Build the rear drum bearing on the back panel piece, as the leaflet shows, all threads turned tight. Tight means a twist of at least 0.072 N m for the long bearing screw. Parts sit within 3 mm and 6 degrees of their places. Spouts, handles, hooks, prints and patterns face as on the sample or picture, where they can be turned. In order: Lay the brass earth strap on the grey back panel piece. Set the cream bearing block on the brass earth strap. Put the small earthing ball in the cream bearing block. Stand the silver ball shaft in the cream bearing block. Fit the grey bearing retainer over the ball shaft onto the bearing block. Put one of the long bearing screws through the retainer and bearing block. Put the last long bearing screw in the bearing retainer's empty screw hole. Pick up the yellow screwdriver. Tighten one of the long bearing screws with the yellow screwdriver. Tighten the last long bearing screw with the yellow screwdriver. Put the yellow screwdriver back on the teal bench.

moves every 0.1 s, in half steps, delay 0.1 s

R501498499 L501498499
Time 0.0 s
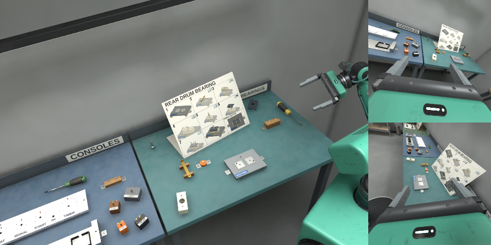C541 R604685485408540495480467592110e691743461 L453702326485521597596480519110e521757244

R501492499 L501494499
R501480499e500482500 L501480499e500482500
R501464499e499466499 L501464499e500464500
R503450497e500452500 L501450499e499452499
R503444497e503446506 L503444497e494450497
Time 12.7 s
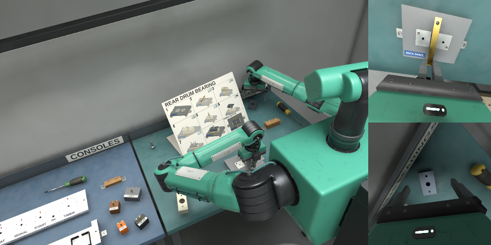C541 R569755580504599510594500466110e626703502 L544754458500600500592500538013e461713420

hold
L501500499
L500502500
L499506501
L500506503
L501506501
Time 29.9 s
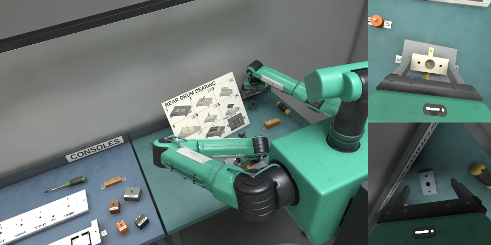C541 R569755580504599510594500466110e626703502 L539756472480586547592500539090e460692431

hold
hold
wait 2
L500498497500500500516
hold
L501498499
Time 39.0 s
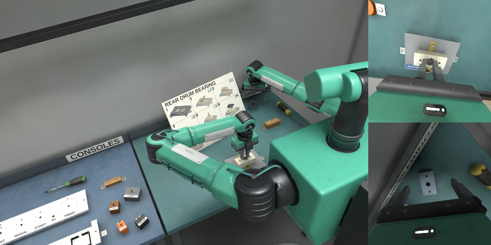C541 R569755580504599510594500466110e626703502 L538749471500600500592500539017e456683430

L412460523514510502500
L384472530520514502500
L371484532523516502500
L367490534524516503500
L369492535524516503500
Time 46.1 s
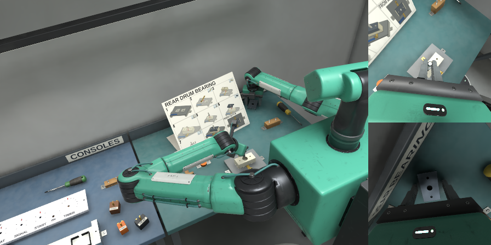C541 R567765580504599510594500466066e623705500 L536739472538577551580500440011e436687394

L518514498
L507510498
L503506497
hold
hold
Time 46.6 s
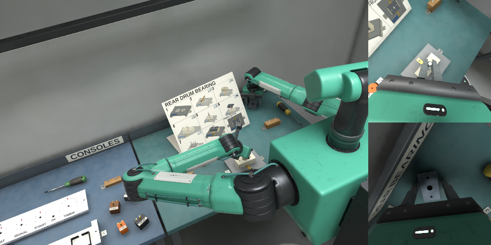C541 R567765579504599510594500466066e623705500 L540742472539577551580500440011e438691398

hold
hold
hold
L499500499
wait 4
L504502498
L504504498
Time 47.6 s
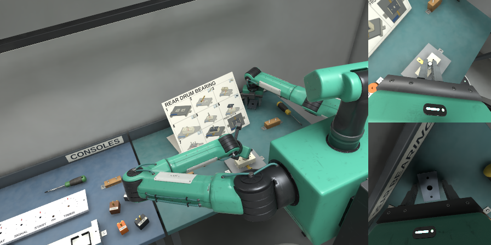C541 R567765579504599510594500466066e623705500 L539742472539577551580500440011e438692397

L504504498
L504504498
L504506498
L501508499
L501510499
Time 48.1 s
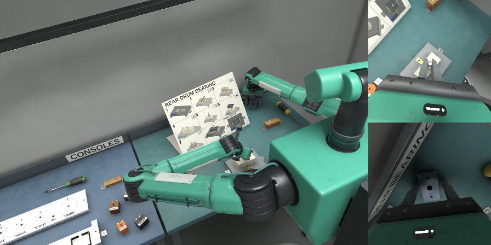C541 R567765579504599510594500466066e623705500 L540744472539577551580500440011e439693398

L501510499
L503508497
L503508497
L501508499
L501508499
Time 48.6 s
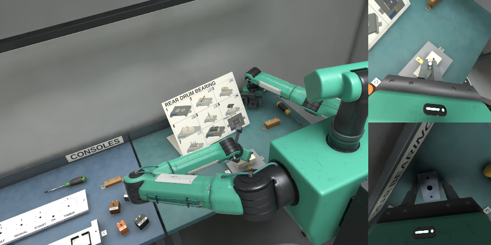C541 R567765579504599510594500466066e623705500 L540747472539577551580500440011e439695397

L501508499
L501506499
L501498499
hold
hold
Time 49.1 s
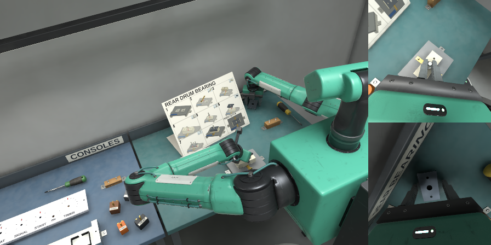C541 R567765579504599510594500466066e623705500 L540748472539576552580500440011e439696397

hold
hold
hold
R503498497500500500460 L501498499499500499516
R503498497500500500460
R503496497500500500460
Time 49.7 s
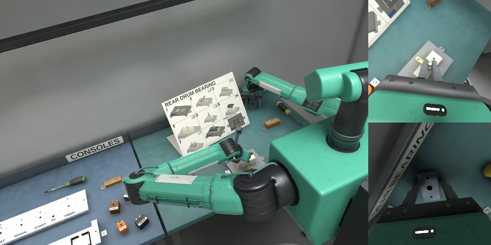C541 R567765579504599510594500466052e623705500 L540748472539577551580499440021e439695397

R503496497500500500460
R501496499500500500490
R500498497500500500490
R501496496500500500490
hold
hold
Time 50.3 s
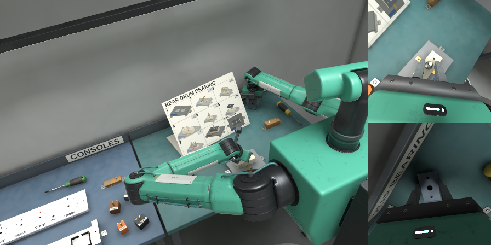C541 R567765579504599510594499466047e623705500 L540748472539577551580499440027e439695397

R501498499
hold
hold
R503476494 L501478499
R504456490500494500500 L496454499
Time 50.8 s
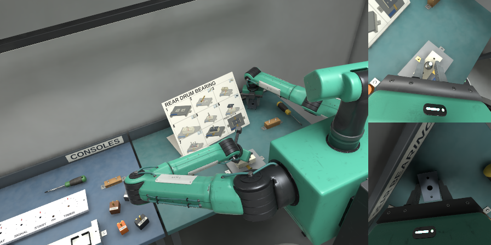C541 R567765580504599510594499466047e622705500 L540748472539577551580499440027e439695397

R506446478499478501500 L469436496499492501500
R509450463499462501500 L434434492499484501500
R514456448500448500500 L403440491497474503500e465442428
R516466437499438499500 L385452490496468502500
R516476431497434500500 L375460490496466502500
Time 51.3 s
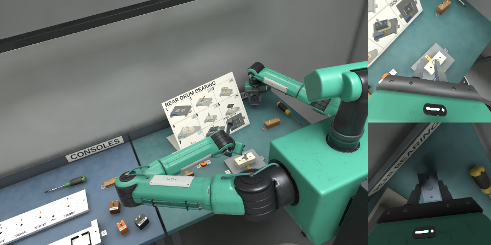C541 R568753573501599511599500490047e635708501 L527734471533578554586499449027e434685388

R517484427497434500500 L372464490496464502500
R513488426497434500500 L371466491497464503500
R510492426497434500500 L373470491496464502500e494468422
R503492425497434500500 L382478491497468500500e499472432
R496492424497434500500 L395488491499472501500e501484442
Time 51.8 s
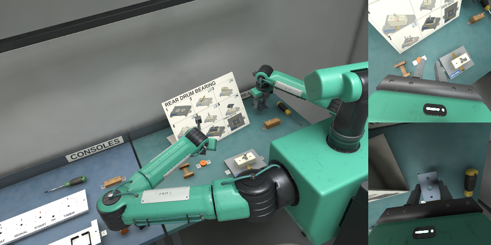C541 R572748555495599510588500547047e652712500 L494725469514580559598499478027e429676363

R489490426497434500500e519508493 L425504494499482501500e502494462
R486490426499434499500e512506495 L456518495
R482490427500434500500e508504497 L480516498
R479490427499434501500
R478488429497434500500
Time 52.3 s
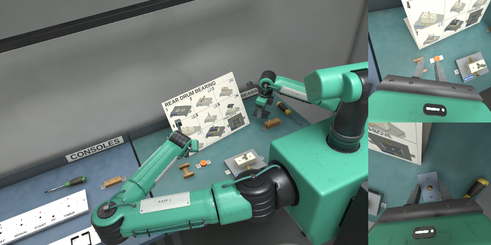C541 R569746536491599506547499588047e658714498 L476726467506580559600498491027e430673353

R477488430497436500500
R472488432499436501500
R471490431500436500500
R469488427500436500500
R465486420499442499500
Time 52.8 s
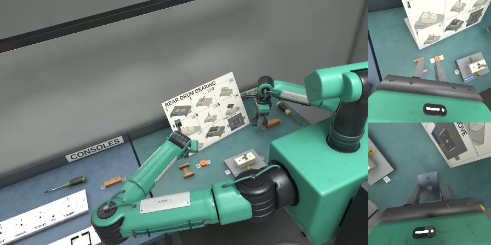C541 R562744518489599499490500599047e657713499 L476726467506580559600499491027e430673353

R455484406497462500500e461484511
R446482392e451482512
R443482384e444474514
R444484383e432486506
R450488394e431494499
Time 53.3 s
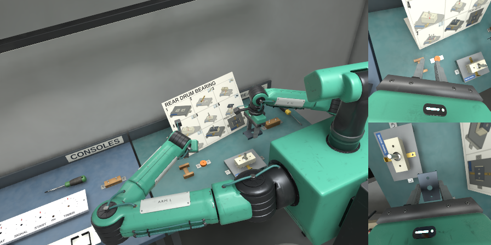C541 R550740493490599496462500592047e646709501 L476726467506580559600499491027e430673353

R457496407500500500500e439486502
R468504431e452484503
R478510450e464496498
R488514468
R495512482
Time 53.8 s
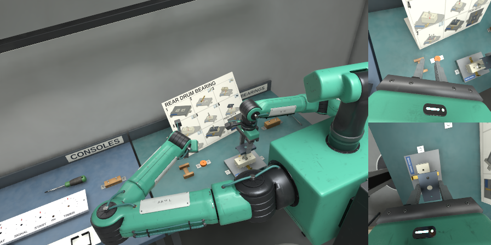C541 R539740472490599496462500592047e632706502 L476726467506580559600499491027e430674353

R500510492
R501506499
R503502500
hold
hold
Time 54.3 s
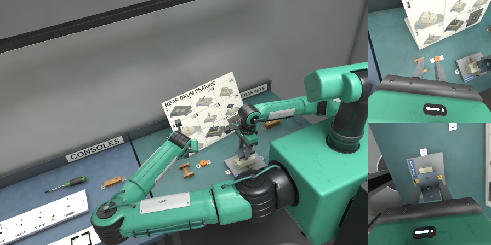C541 R538743470490599496462500593047e631708501 L476726467506580559600499491027e430674353

hold
hold
L504498498
L506496500
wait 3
R503500497
R503504494500500503500
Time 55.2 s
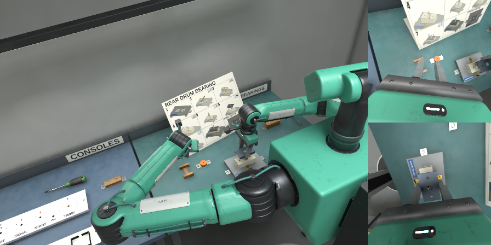C541 R538743470490599496462500593047e631708501 L477726468506580559600499491027e430674353

R504506493
R504506493
R503506494499500501500
R501508496
R504510498
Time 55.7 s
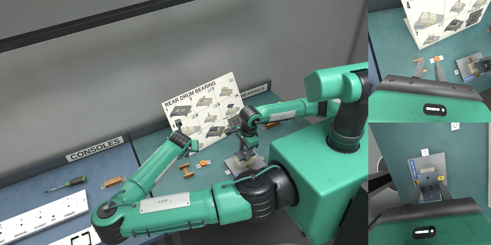C541 R538745468489599495462500593047e631709500 L477726468506580559600499491027e430674353

R504510498
R503510500
R501510499
R501510499
R504510498
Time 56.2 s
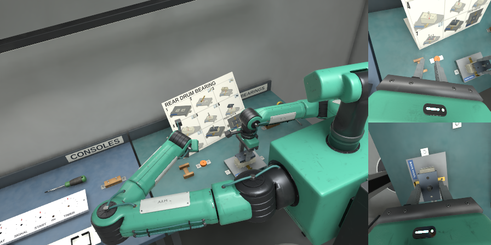C541 R538748468488599495462500593047e632711500 L477726468506580559600499491027e430674353

R503508500
R503508500
R501508499
R501510499
R503510500
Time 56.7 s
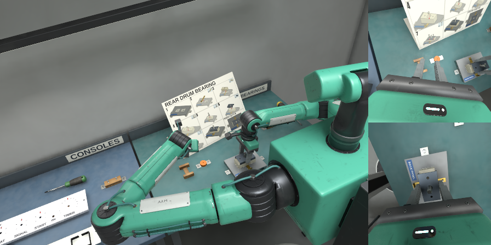C541 R538751468488599495462500593047e633712499 L477726468506580559600499491027e430674353

R504510498
R504510498
R503510497
R501506499
R503498500
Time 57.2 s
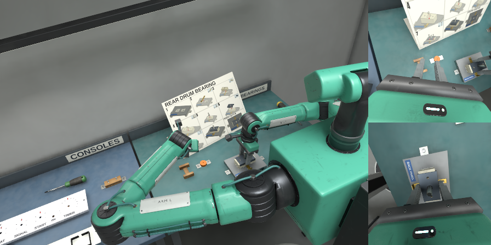C541 R538753468488599496462500593047e633713499 L477726467506580559600499491027e430674353

hold
hold
R503498497
hold
hold
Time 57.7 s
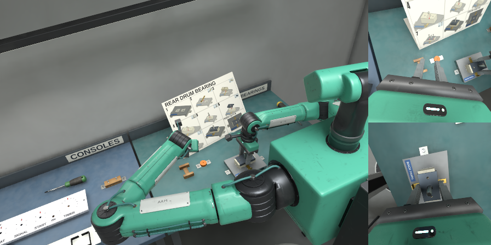C541 R538753468488599495462500593047e633713499 L477726468506580559600499491027e430674353

R501498499500500500516
hold
hold
hold
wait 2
R503474500
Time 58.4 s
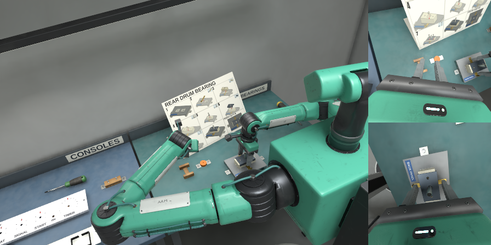C541 R538753468488599495462500593063e633713499 L477726468506580559600499491027e430674353

R507450504501504501500
R523432531501516499500
R544432561500532497500
R563452589500546494500
R575476605498552493500
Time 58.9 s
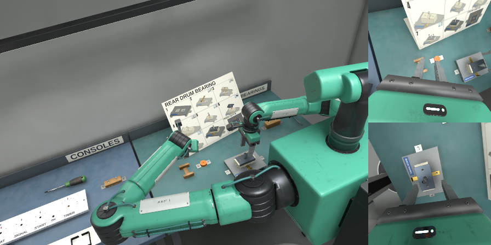C541 R542741475489599497473500596063e637707502 L476726467506580559600499491027e430674353

R578492613498554493500
R580496615501556493500
R580500615501556493500
R578500613501554493500
R578504613500554494500
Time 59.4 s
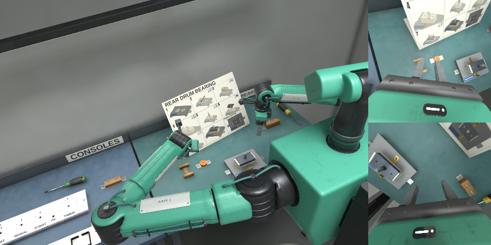C541 R562739504494600500521501598063e657703503 L477726468506580559600499491027e430674353

R575506608500552494500
R566512591500544494500
R550518570501532496500
R531522544503518497500
R518522525
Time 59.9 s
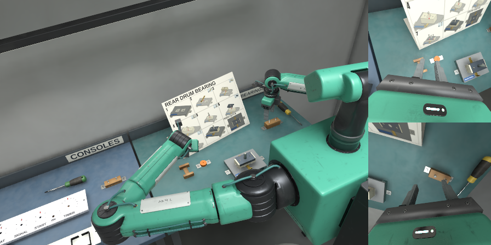C541 R579742529499600500559501581063e668700502 L477726468506580559600499491027e430674353

R510516509
R504510501
hold
hold
R501498499
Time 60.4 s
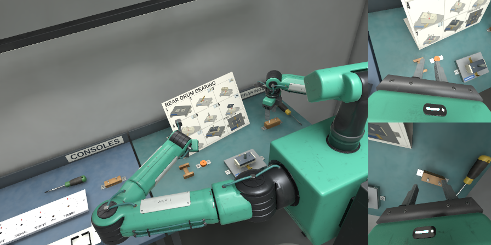C541 R581746533500600501561499579063e669701501 L477726468506580559600499491027e430674353

hold
R501502499500500500460
R498518496500500500460
R497536494497498500460
R497538494497498500480
R500528497
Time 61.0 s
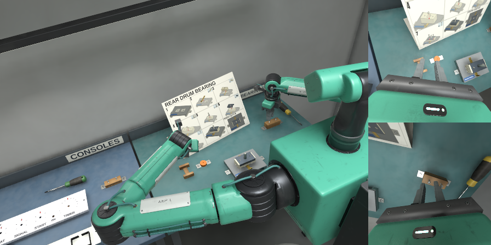C541 R580751532500600499561500579023e668703501 L477726468506580559600499491027e430674353

R503516497
R503508497
hold
R501500499
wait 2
R501498499501500501478
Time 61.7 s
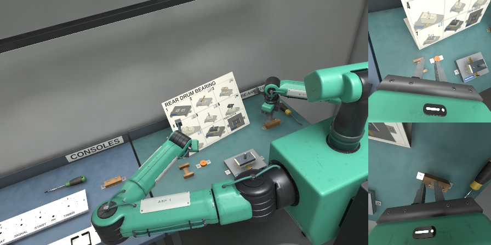C541 R580754532500600499561501580022e668705500 L477726468506580559600499491027e430674353

hold
hold
R503500500
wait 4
R501478499
R500454497
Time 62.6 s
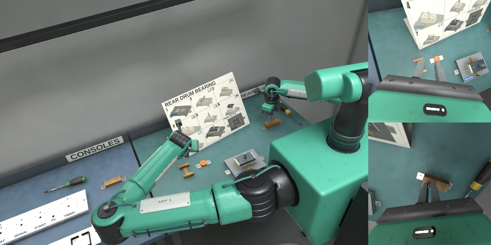C541 R580754532500600500561500580008e668705500 L477726468506580559600499491027e430674353

R491430486
R480422468500496500500e482482511
R457430440500488500500
R437448411500480500500e451476518
R425462395500476500500e442470520
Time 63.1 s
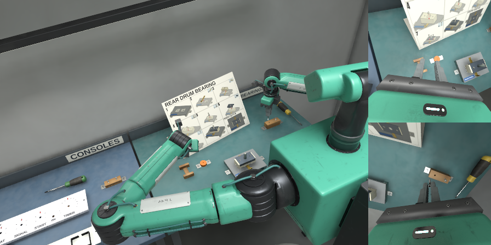C541 R576739526499600500558500582008e665700503 L477726468506580559600499491027e430673353

R423468391500476500500e435458522
R423474391499476499500e423470517
R425474392497474500500e417464514
R425476392499474501500e413462510
R425474392500476500500e405470504
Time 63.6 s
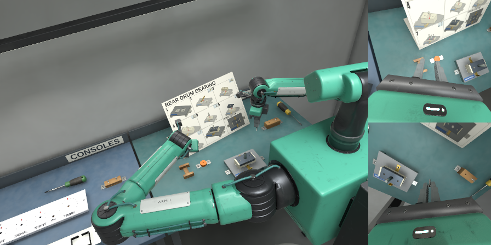C541 R556731498500600500538500592008e648692507 L477726468506580559600499491027e430674353

R425484392500476500500
R427494396500476500500e397486488
R440522414500478500500e419482489
R457542434499482501500e440498486
R477550460499488501500
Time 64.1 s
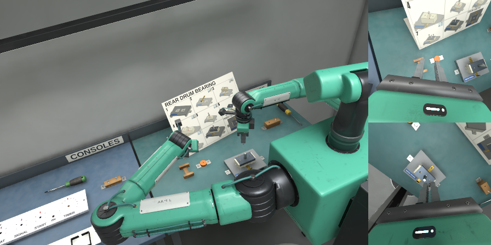C541 R536729472501600501517499599008e623685506 L476726467506580559600499491027e430674353

R490546481499492501500
R498534493
R501524496
R501514499
R501506499
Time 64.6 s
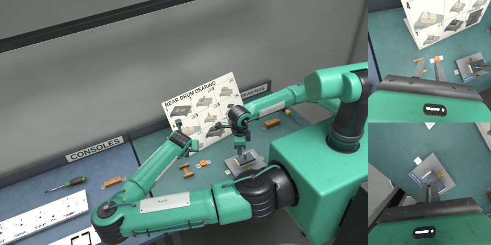C541 R533740466500600500511500599008e618690504 L477726468506580559600499491027e430674354

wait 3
R503498500
hold
R504498501
hold
R503498500
hold
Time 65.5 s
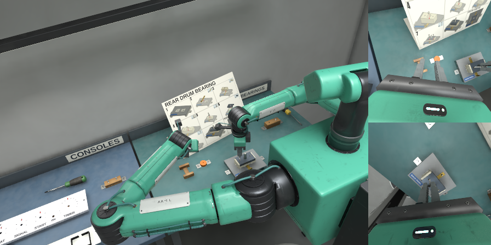C541 R533741466500600500511500599008e619690504 L477726468506580559600499491027e430674353

hold
R503500497
R504504496499500501500
R504508496496500502500
R503508497
R503508497
R503510497
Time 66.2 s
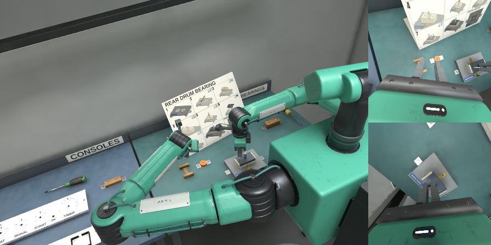C541 R533742466500600498511502599008e619692504 L477726468506580559600499491027e430674353

R503510500
R503510500
R503510500
R503508500
R503508500
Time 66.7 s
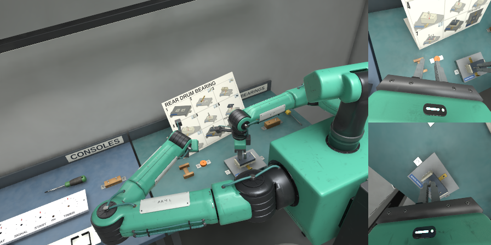C541 R533745466500600498511502599008e619693504 L477726468506580559600499491027e430674353

R503508500
R504508498
R503508497
R501508499
R501508499
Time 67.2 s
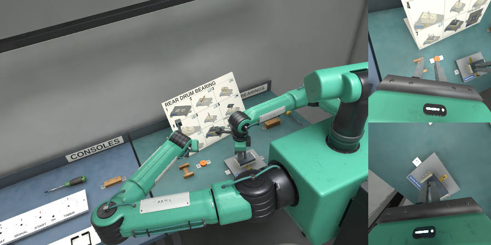C541 R533748466500600498511502599008e620694503 L477726468506580559600499491027e430674353

R503508500
R504510498
R504510498
R501510499
R503498500500500500500
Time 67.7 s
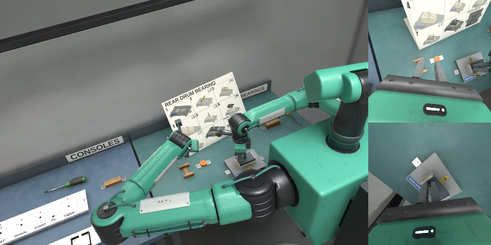C541 R533751465499600498511502599008e620696503 L477726468506580559600499491027e430674353

hold
hold
hold
hold
hold
R503498500501500501514
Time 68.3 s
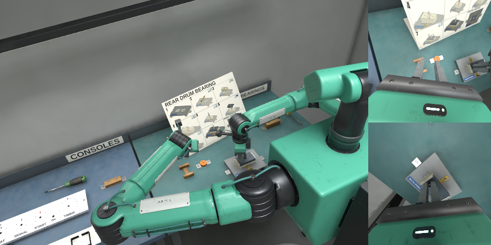C541 R533751465500600498511503599008e620696503 L477726468506580559600499491027e430674353

hold
hold
R501498499
hold
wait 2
R503478497
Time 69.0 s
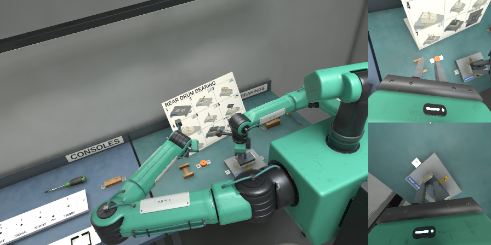C541 R533751466499600498511502599022e620696503 L477726468506580559600499491027e430674353

R504454501
R517436518500504500500
R535434539500510500500
R557450565500520500500
R574470585500528500500
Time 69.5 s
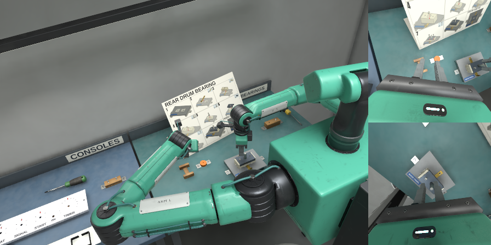C541 R536740469499600498514502599022e624690505 L476726467506580559600499491027e430674353

R581486595501532499500
R582492598501534499500
R582494598501534499500
R582494598500534500500
R583494596501532501500
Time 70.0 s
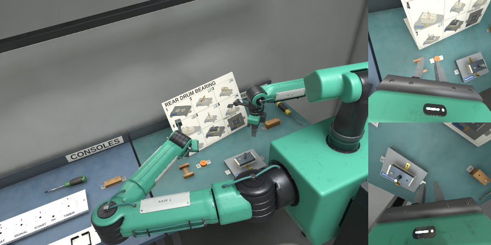C541 R555735494499600499541501591022e648686509 L477726468506580559600499491027e430674353

R583496596503532500500
R583496596501532499500
R580498596501534499500
R580506593500532500500
R575516587501530501500
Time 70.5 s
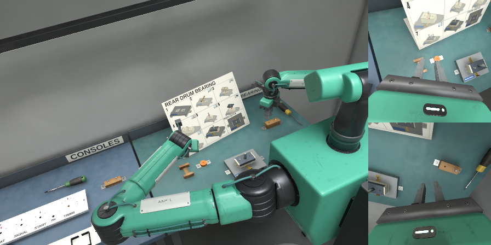C541 R576735519499600500566501575022e669684506 L477726468506580559600499491027e430674353

R560528568503524500500
R541536547503518500500
R521536524501510499500
R510528509
R503518503
